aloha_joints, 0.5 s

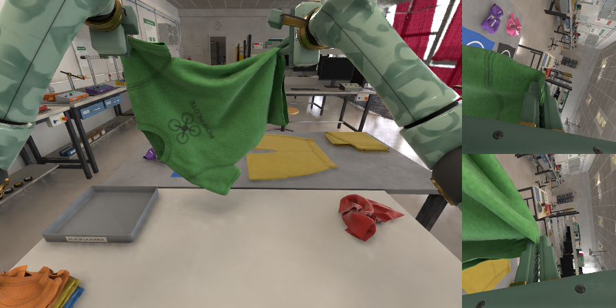R joints 105 16 -47 64 60 -72 -46, 757 -134 561, 95 23 -22, 21 5 98, 4. L joints 105 20 -41 82 63 -120 -11, 674 231 569, 91 21 -35, 34 9 94, 3. Torso joints 290. Base. Head 0 27. Camera 177 0 555, 89 0 -46, 0 -100 0
[1.827, 0.356, -0.708, 1.424, 1.093, -2.101, -0.192, 0.03, 1.836, 0.288, -0.817, 1.113, 1.040, -1.255, -0.799, 0.04, 0.290, 0.000, 0.000, 0.000, -0.002, 0.472]

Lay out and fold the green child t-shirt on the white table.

[1.828, 0.358, -0.712, 1.423, 1.083, -2.106, -0.186, 0.03, 1.840, 0.279, -0.816, 1.092, 1.031, -1.221, -0.823, 0.05, 0.290, 0.000, 0.000, 0.000, -0.002, 0.470]
